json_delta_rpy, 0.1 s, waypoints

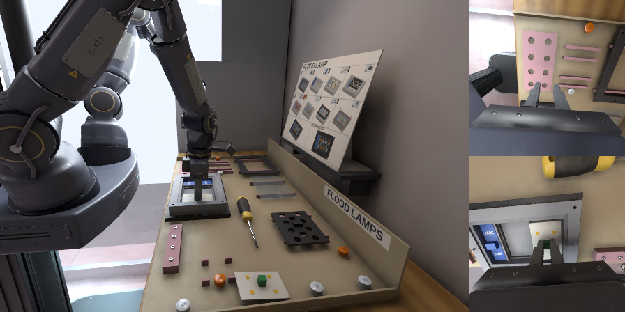R 366 -40 49, -6 6 -100, 0 -100 -6, 12. L 367 253 120, 0 0 -100, 100 0 0, 26. Base. Camera 369 -672 365, 15 94 -30, 99 -15 2

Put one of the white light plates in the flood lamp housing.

{"right": {"position": {"x": 0.0, "y": -0.1, "z": -1.7}, "rotation": {"roll": -0.2, "pitch": -0.4, "yaw": 0.7}, "grip": 0.08}, "left": {"position": {"x": 0.1, "y": -0.4, "z": 0.1}, "rotation": {"roll": 0.0, "pitch": -0.2, "yaw": 0.9}}, "base": {"forward": -0.4, "left": 0.0, "turn_left": 0.0}}
